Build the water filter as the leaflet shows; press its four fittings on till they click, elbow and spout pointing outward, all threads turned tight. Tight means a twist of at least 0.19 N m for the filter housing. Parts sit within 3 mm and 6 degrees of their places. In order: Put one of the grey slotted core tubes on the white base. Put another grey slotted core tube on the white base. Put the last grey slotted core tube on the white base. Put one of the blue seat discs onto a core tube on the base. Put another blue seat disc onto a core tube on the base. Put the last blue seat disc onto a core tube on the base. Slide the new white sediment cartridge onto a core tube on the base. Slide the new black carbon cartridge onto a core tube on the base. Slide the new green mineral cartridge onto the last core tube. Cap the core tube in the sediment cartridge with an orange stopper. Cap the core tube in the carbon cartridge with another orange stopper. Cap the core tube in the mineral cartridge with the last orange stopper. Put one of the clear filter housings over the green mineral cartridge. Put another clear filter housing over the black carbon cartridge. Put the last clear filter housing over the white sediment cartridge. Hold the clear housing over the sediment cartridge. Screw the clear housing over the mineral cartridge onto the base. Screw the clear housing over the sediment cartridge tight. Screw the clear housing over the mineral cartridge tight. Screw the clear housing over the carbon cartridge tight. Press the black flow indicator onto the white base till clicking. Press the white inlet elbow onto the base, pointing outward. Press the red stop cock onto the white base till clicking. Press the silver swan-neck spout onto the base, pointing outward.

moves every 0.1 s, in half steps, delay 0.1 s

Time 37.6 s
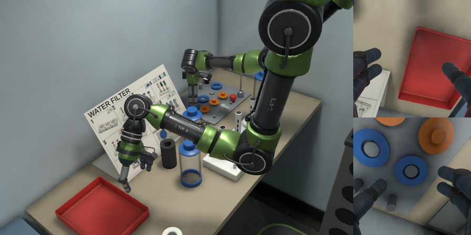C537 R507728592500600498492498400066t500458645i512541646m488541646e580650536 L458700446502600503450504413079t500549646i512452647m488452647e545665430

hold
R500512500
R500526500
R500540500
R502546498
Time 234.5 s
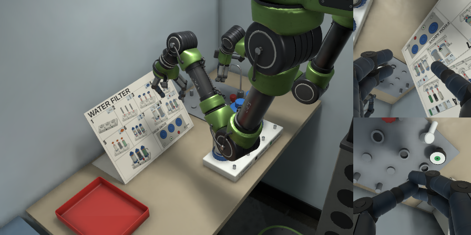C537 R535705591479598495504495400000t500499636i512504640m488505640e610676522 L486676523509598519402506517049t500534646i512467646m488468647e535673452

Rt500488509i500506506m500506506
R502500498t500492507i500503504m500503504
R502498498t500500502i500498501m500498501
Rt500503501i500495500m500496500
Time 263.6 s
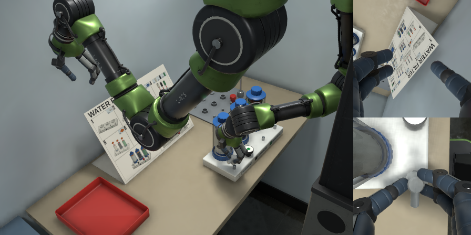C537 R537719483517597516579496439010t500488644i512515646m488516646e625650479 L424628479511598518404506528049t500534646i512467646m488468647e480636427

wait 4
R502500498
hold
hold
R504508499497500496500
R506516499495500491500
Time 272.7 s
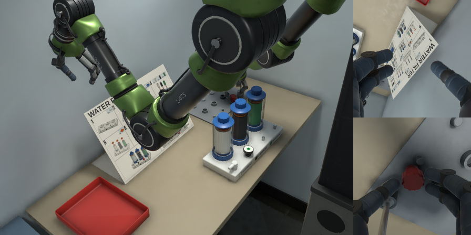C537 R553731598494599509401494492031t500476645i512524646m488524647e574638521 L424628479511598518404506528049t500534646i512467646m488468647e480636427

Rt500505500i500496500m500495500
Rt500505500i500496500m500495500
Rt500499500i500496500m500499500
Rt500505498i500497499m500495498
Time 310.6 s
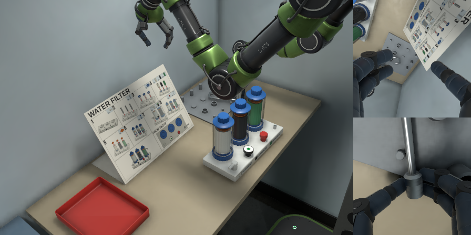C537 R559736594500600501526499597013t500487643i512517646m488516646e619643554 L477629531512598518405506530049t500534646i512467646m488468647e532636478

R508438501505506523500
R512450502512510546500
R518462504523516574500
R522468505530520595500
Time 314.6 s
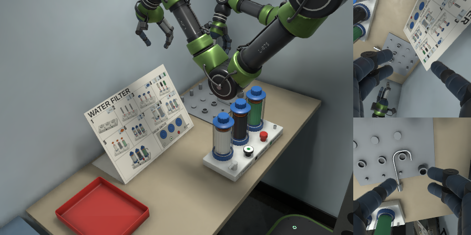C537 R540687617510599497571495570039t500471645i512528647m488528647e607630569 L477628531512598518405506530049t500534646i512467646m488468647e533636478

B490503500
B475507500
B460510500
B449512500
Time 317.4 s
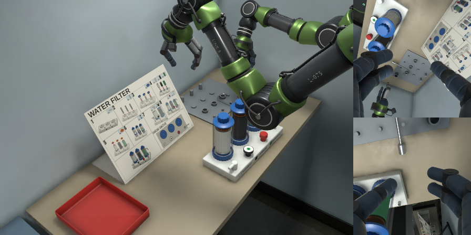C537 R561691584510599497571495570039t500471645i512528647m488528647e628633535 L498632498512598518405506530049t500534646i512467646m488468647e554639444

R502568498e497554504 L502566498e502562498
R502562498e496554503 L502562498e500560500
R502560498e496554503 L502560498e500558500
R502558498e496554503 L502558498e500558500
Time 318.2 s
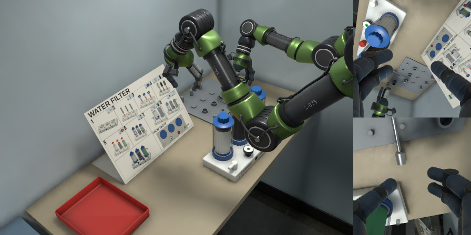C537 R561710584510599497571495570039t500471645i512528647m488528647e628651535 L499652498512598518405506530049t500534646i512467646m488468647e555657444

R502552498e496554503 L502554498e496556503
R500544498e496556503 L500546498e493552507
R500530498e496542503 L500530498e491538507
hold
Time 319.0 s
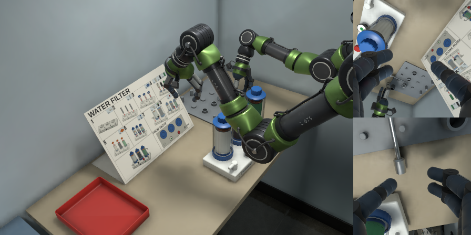C537 R561720584510599497571495570039t500471645i512528647m488528647e628663535 L498661498512598518405506530049t500534646i512467646m488468647e554669445

R502500498
hold
R501504496
R497510492
R492522483500498500500
R485534474500496500500
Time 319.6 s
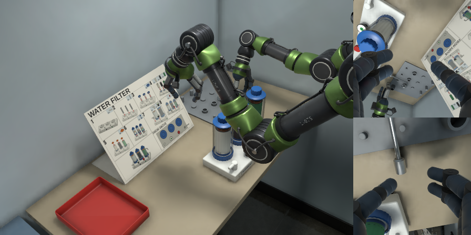C537 R561721584510599497571495570039t500471645i512528647m488528647e628663535 L498662498512598518405506530049t500534646i512467646m488468647e554669445

R484538472
R485534476
R490524483
R495512489
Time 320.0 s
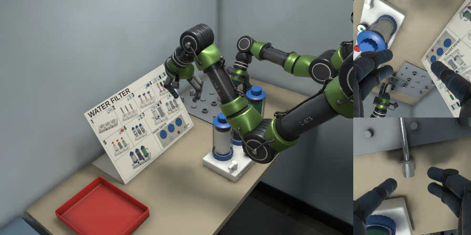C537 R559726580510599497570495571039t500471645i512528647m488528647e627664534 L498662498512598518405506530049t500534646i512467646m488468647e554669445

hold
hold
hold
R504512497500498500500t500504500i500496500m500496500
R506524497t500506499i500495499m500495499
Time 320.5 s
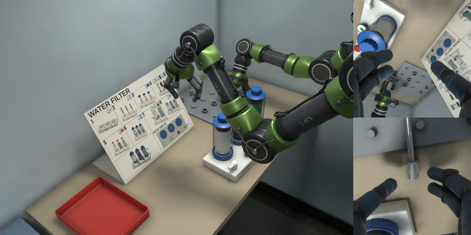C537 R558728579510599497570495571039t500471645i512528647m488528647e627664533 L498662498512598518405506530049t500534646i512467646m488468647e554669445

R508540497t500503500i500497500m500497500
R508546497t500507498i500494498m500493498
R506544497t500499500i500499500m500499500
R504536497i500501500m500501500
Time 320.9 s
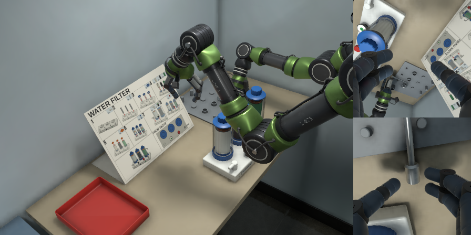C537 R558733579511599497569495572030t500477645i512523646m488523647e627663533 L498662498512598518405506530049t500534646i512467646m488468647e554669445

R502526498t500497501i500502501
R502518498
R500508500502500502500
hold
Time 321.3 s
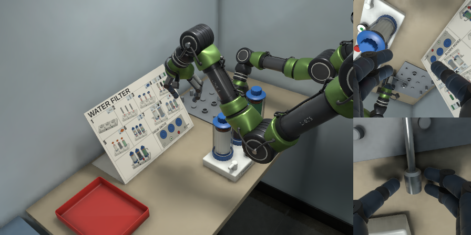C537 R559738579510599497569495572031t500475645i512524646m488524646e626663534 L498662498512598518405506530049t500534646i512467646m488468647e554669445

R502500498
R502500498
hold
hold
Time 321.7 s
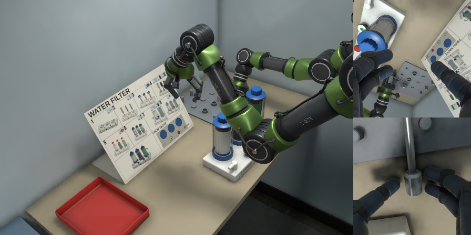C537 R559738579510600498569495572031t500475645i512524647m488524646e626663534 L498662498512598518405506530049t500534646i512467646m488468647e554669445

R502502498t500504500i500495500m500495500
R504502499498500498500
Rt500504500i500495500
Rt500504500i500495500m500495500
Rt500504500i500495500m500495500
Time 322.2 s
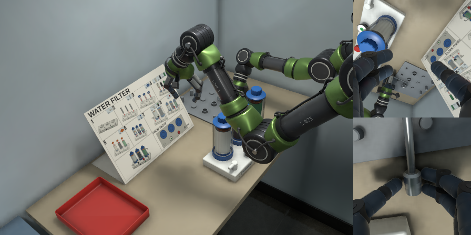C537 R559738579510599497569495572023t500479645i512519647m488519646e626663534 L498662498512598518405506530049t500534646i512467646m488468647e554669445

Ri500495500m500495500
Rt500499500i500499500m500495500
Rt500508497i500493497m500494497
Rt500518493i500487495m500488495
R502502498t500525488i500481492m500483492
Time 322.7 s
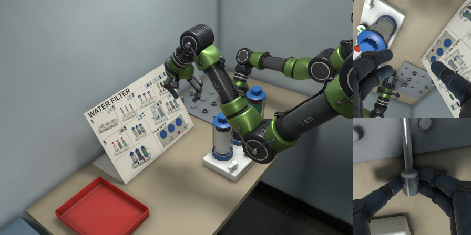C537 R559739579510599497569495572017t500480645i512515646m488515646e626662534 L498662498512598518405506530049t500534646i512467646m488468647e554669445

Rt500523489
Rt500522490m500482492
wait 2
R502498498
R502496498
R502494498
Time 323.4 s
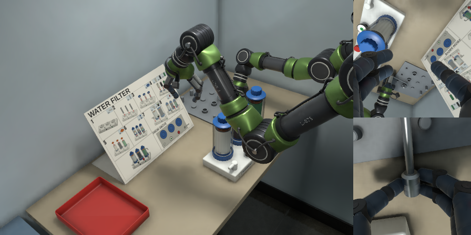C537 R559739579511599497569495572014t500483643i512515646m488515646e626662534 L498662498512598518405506530049t500534646i512467646m488468647e554669445

R502490498
R502484498
R502480498
R502478498
R502478498
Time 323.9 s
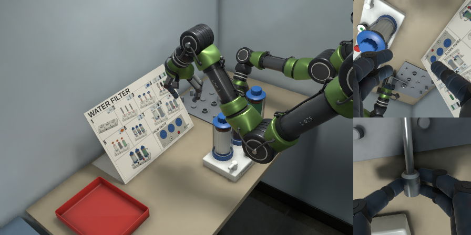C537 R559737579511599497569495572014t500483643i512515646m488515646e626663534 L498662498512598518405506530049t500534646i512467646m488468647e554669445

R502480498
R502482498
hold
hold
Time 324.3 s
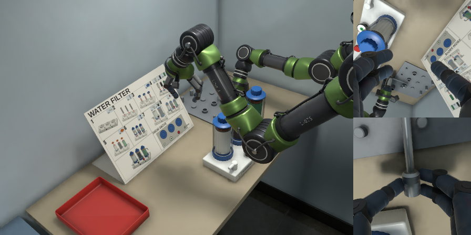C537 R559734579511599497569495572014t500484643i512515646m488515646e627663534 L498662498512598518405506530049t500534646i512467646m488468647e554669445

Rt500520491i500481491m500482492
hold
hold
R502496498502500502500t500525488i500477489m500478490
Rt500526487i500476488m500477489
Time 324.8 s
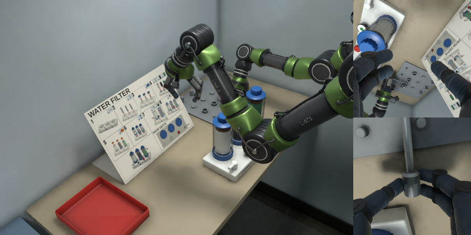C537 R559734579511599497569495572014t500484643i512515646m488514646e627663534 L498662498512598518405506530049t500534646i512467646m488468647e554669445

R503496496505500505500
R503494496507500507500
R501494496511500511500t500513493i500487495m500488495
R503492496512500514500
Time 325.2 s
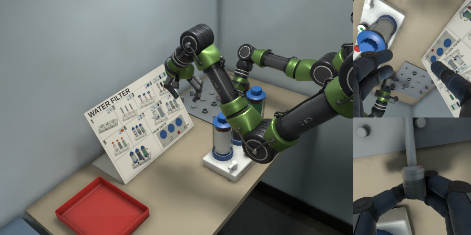C537 R559733579508600499570495572000t500498637i512502640m488502641e628665532 L498662498512598518405506530049t500534646i512467646m488468647e554669445

R503492496514500516500t500490508i500506506m500506506
R504490497516500518500t500491508i500505505m500505505
R506490499519500521500t500493506i500502504m500503504
R510488499523500523500t500500502m500499501
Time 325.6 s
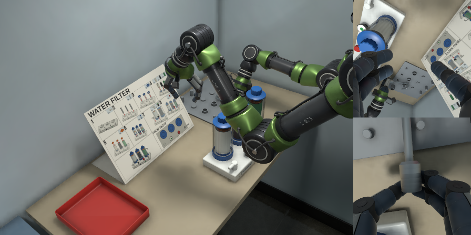C537 R559732579500600507570495571000t500491644i512506646m488506646e633670528 L498662498512598518405506530049t500534646i512467646m488468647e554669445

R514486500527498526500t500504500
R518484502528498530500m500499500
R522482503532498532500t500512494i500489495m500490496
R526480505534498537500t500517490i500485492m500486493
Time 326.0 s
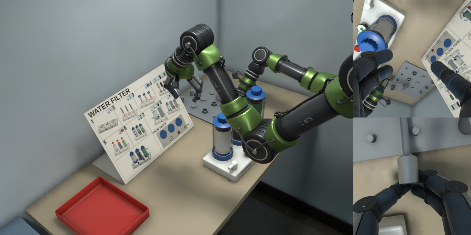C537 R560730579485597521570495571000t500493645i512505647m488505646e641677520 L498662498512598518405506530049t500534646i512467646m488468647e554669445

R531480506535498539500t500512493i500489494m500489495
R535480507537500539500t500510495
R540480505539500541500t500511494i500490495m500490495
R540482501539500541500t500514493i500488494m500487494
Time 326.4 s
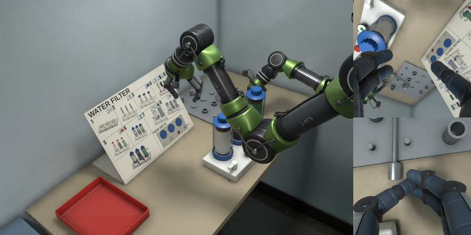C537 R564727581466586538570496571000t500497643i512501645m488502645e653683510 L499662498512598518405506530049t500534646i512467646m488468647e554669445

R536484501534498535500t500518490i500485492m500485492
Rt500520487i500482490m500483490
Rt500522485i500480488m500481488
Rt500523484i500479488m500479488
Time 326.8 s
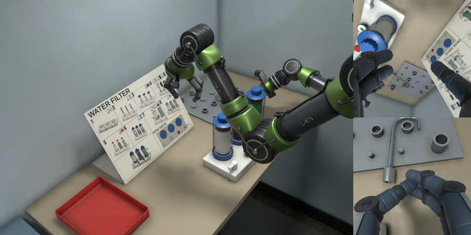C537 R569724581453572551571497571000t500498642i512500645m488501645e663686500 L499661498512598518405506530049t500534646i512467646m488468647e554669445

R502500498502500502500t500519488i500483490m500483490
Rt500512493i500489494m500489494
Rt500506496i500494497m500494497
Rt500500499i500499500m500499500
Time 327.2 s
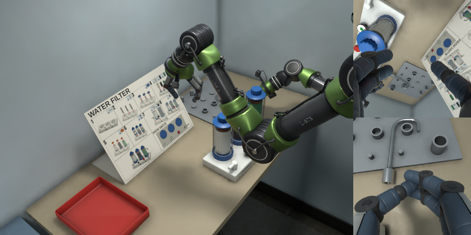C537 R569724582452571551571497571000t500500641i512499644m488499644e664687499 L498662498512598518405506530049t500534646i512467646m488468647e554669445

Rt500494502i500504501m500504501
Ri500504501m500504501 L502504498
R500498500t500495502e497510504 L500510498e500510502
Ri500503501m500503501e497520504 L502518498e498520502
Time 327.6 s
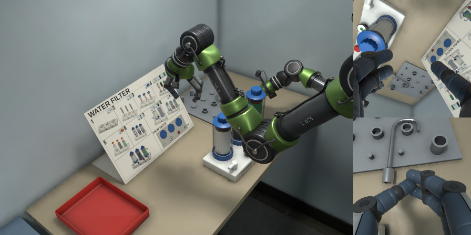C537 R569724581452571551571497571000t500497642i512501645m488502645e664687499 L499662498512598518405506530049t500534646i512467646m488468647e554669445

R502496498e497530504 L502526498e498528502
Ri500503501e496538503 L502534498e498536502
Re495542505 L502540500e498542502
Rt500495501e493548507 L502548498e498548502
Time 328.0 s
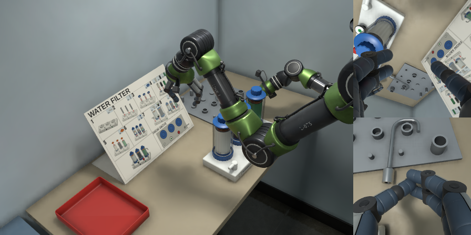C537 R569724581452571551570497571000t500496642i512502645m488502645e664690499 L499666498512598518405506530049t500534646i512467646m488468647e554673445

Ri500503501m500503501e493552509 L500552498e498552502
Re491554509 L500554498e498556502
Ri500503501e491556511 L500556498e498556502
Rt500499500i500501500m500500501e490556513 L502554498e498556502
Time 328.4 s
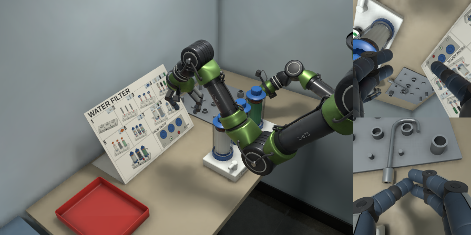C537 R569724581452571551570497571000t500492642i512504646m488504646e664698500 L498675498512598518405506530049t500534646i512467646m488468647e554681445

R500498500t500512494i500490495m500490495e488554513 L502554498e500556502
Rt500497502i500502501m500502501e488550513 L502550498e500552502
Ri500503502e488544513 L502546498e500546502
Rt500495503m500504502e491538511 L502540498e500540502
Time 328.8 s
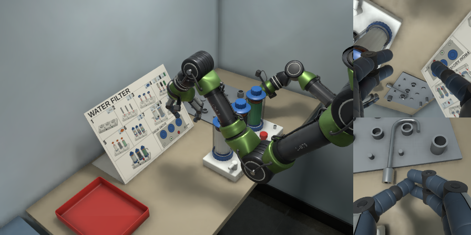C537 R569724582452571551571497571000t500493642i512504646m488503646e662707501 L498683498512598518405506530049t500534646i512467646m488468647e554690445

R502500498t500499502m500501501e493532509 L502532498e500534502
Re493524507 L502524498e500524502
Rt500502501i500499500m500499500 L502514500e500516502
Rt500503500
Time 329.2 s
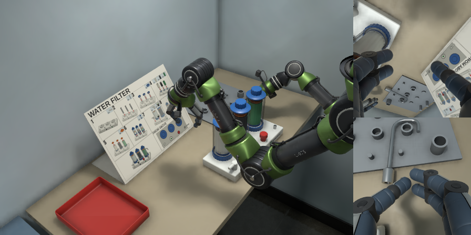C537 R569724581452571551570497571000t500490645i512506647m488506647e661712503 L499688498512598518405506530049t500534646i512467646m488468647e554695445

Rt500505497i500494497m500494497
Rt500516491i500486493m500485493
Rt500525483i500478487m500478487 L500500498
Rt500519488i500484491m500484491
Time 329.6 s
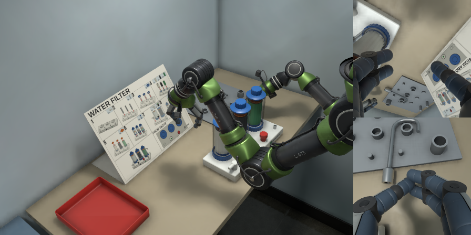C537 R569724582452571551570497571000t500496643i512501645m488501645e661713503 L499689498512598518405506530049t500534646i512467646m488468647e554696445

Rt500511494i500490495m500491495
Rt500503498i500496498m500496498
R498500500496500497500t500500499i500499499m500499499
R492502501491502493500t500490501i500510501m500510501
R482504502480502481500t500479503i500523502m500523502
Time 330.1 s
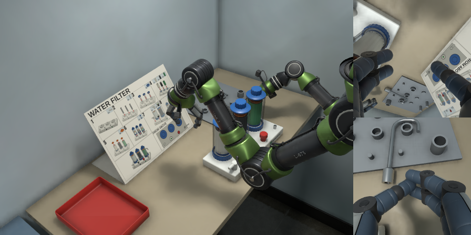C537 R569724582452571551571497571000t500496642i512501645m488501645e661713503 L498689498512598518405506530049t500534646i512467646m488468647e554696445

R467506504468504468500t500476504i500525503m500525503
R453508508452506451500i500519501m500519501
R438510510438508437500t500492501m500509500
R434510510430508430500t500498500i500503500
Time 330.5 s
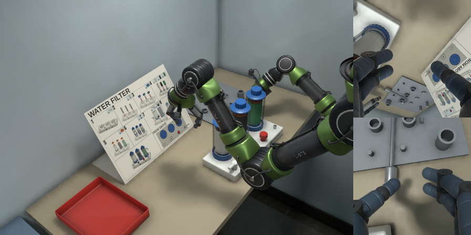C537 R565726582463584541571497570033t500474645i512524647m488524647e652710512 L498689498512598518405506530049t500534646i512467646m488468647e554696445

R439508506430508430500
R447506503436508435500
R458508500443508442500
R468510498450506451500t500501501i500499500m500499500
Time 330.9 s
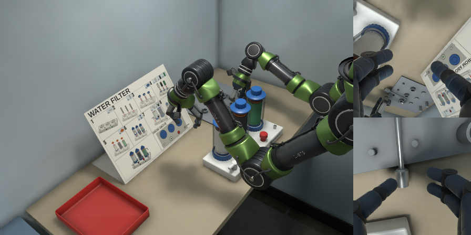C537 R556729583499600507573496568038t500472645i512527647m488527647e629693532 L498689498512598518405506530049t500534646i512467646m488468647e554696445

R480510495461504461500
R491510495471504472500t500501500
R497506494482502482500
R501504494
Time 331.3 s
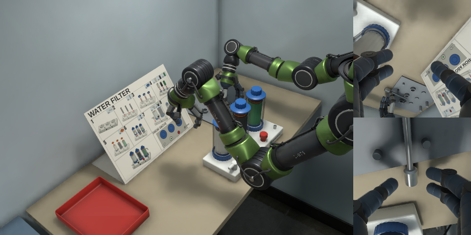C537 R551731583523596483574495567036t500473646i512526647m488526647e615673544 L498689498512598518405506530049t500534646i512467646m488468647e554696445

R503502496495500495500
R503500496
hold
hold
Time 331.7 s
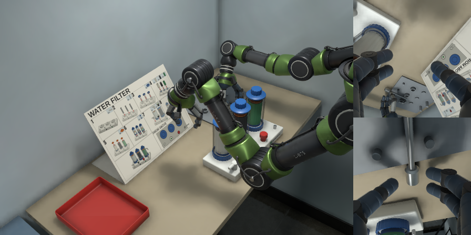C537 R551732582527594478574494567036t500473645i512526647m488526647e612666547 L498689498512598518405506530049t500534646i512467646m488468647e554696445

hold
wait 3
R504498497
hold
hold
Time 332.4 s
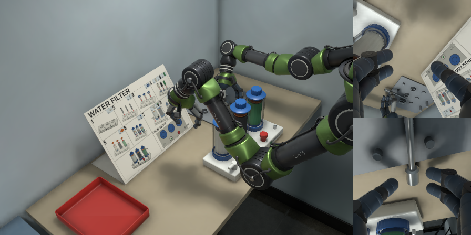C537 R551732582527594478574495567036t500473645i512526647m488526647e612666547 L498689498512598518405506530049t500534646i512467646m488468647e554696445

hold
R507506493502502500500i500499500
R509514491t500507498i500493498m500494498
R513524490t500502500i500498500m500497500
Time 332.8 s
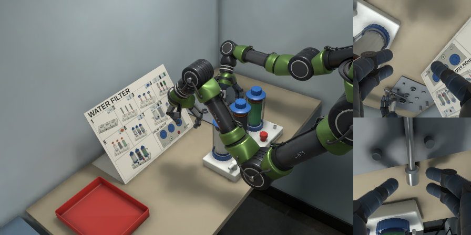C537 R552732582527594478574494567035t500473645i512526647m488526647e612666547 L498689498512598518405506530049t500534646i512467646m488468647e554696445

R513528490500502500500t500509498i500492498m500492499
R513526490t500499501i500501501m500501501
R511520491t500498501
R509514493
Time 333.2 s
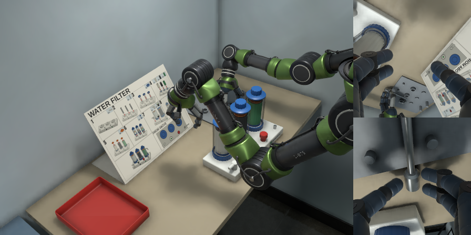C537 R553736580527594478575494566025t500479645i512521646m488521646e614670545 L498689498512598518405506530049t500534646i512467646m488468647e554696445

Ri500502500
hold
hold
R502502498t500504500i500495500m500496500
R502504498t500505500m500495500
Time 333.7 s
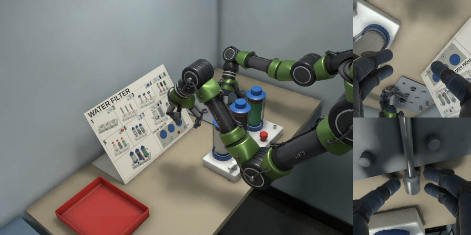C537 R554738580527594478575494566030t500476646i512523647m488523647e614672545 L498689498512598518405506530049t500534646i512467646m488468647e554696445

Rt500505500m500495500
Rt500505500i500494500m500495500
Rt500505500m500495500
Rt500505500i500494500m500495500
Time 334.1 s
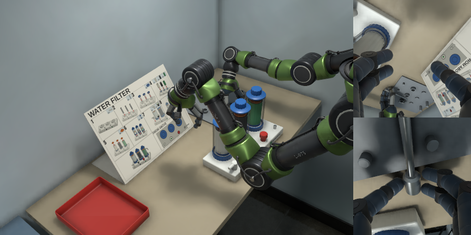C537 R554738580527594478575494566021t500481646i512521647m488518647e614671545 L499689498512598518405506530049t500534646i512467646m488468647e554696445

Rt500499500i500494500m500500499
Rt500499499i500494499m500500499
Ri500493499
Ri500493499
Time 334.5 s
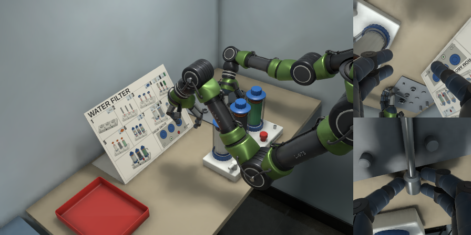C537 R554738580527594478575494566020t500481646i512519647m488518647e614671545 L498689498512598518405506530049t500534646i512467646m488468647e554696445

Ri500498499
Rt500510497i500492497m500493498
Rt500519492i500485494m500486495
Rt500524488i500479492m500481492
hold
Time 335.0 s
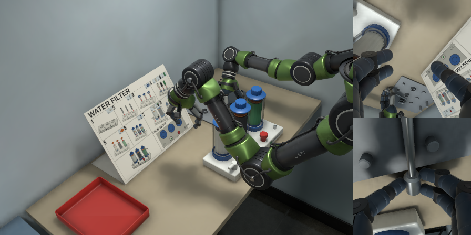C537 R554738580527594478575494566015t500484644i512518646m488516646e614671545 L498689498512598518405506530049t500534646i512467646m488468647e554696445

Rt500521490i500479492
Rt500516493i500484494m500486494
Rt500505498i500494498m500495498
Rt500499500i500501500m500501500
Rt500498500i500502500m500502500
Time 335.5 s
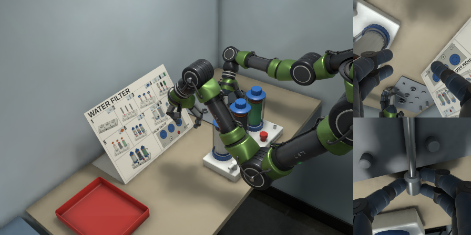C537 R554738580527594478575494566016t500484644i512518646m488516646e614671545 L498689498512598518405506530049t500534646i512467646m488468647e554696445

Ri500502500m500502500
Rt500499500
R504502497500500500500i500502501m500501500
R506502497503500496500
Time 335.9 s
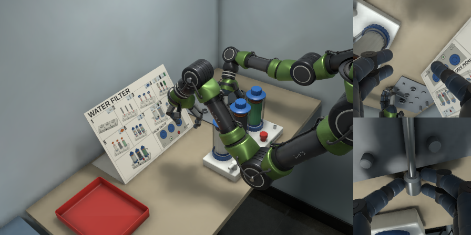C537 R553738580527594478575494566020t500482644i512519645m488519646e614671545 L498689498512598518405506530049t500534646i512467646m488468647e554696445

R506504499505498495500
R506504499505498495500i500503501
hold
R504502497t500501499i500505502
